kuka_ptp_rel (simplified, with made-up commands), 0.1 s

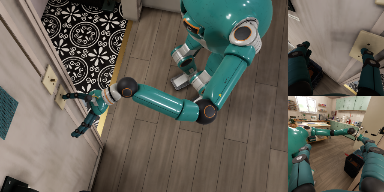R joints 69 56 18 97 -46 87 -128, 441 -204 1231, -6 100 -7, 98 7 16, 126, tips 0 -75 146, 12 74 147, -12 74 147. L joints 94 51 -41 84 -140 57 -50, 782 142 1087, 90 -21 -39, -23 -97 1, 126, tips 0 75 145, 12 -74 147, -12 -74 147. Torso joints 401. Camera 755 631 2309, -18 -32 -93, -85 53 -2

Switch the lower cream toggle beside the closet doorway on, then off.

R: PTP_REL {A1 -0.04, A2 0.03, A3 0.06, A4 0.13, A5 0.03, A6 -0.05, A7 0.08}
L: PTP_REL {A1 -0.44, A2 0.00, A3 -0.04, A4 0.36, A5 -0.43, A6 -0.15, A7 0.36}
